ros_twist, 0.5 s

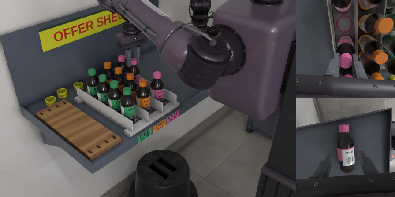R 475 -310 94, -1 0 -100, -99 11 1, 58. L 546 10 142, 0 0 -100, 16 99 0, 26. Base. Camera -314 784 743, 59 -58 -56, -71 -70 -2

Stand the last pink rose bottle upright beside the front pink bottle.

right_twist: {linear: {x: 0.003, y: 0.027, z: -0.095}, angular: {x: 0.00, y: 0.00, z: 0.00}}
right_gripper: {position: 0.058}
left_twist: {linear: {x: 0.004, y: -0.002, z: -0.021}, angular: {x: 0.00, y: 0.00, z: 0.02}}
left_gripper: {position: 0.016}
cmd_vel: {linear: {x: 0.000, y: 0.000}, angular: {z: 0.000}}
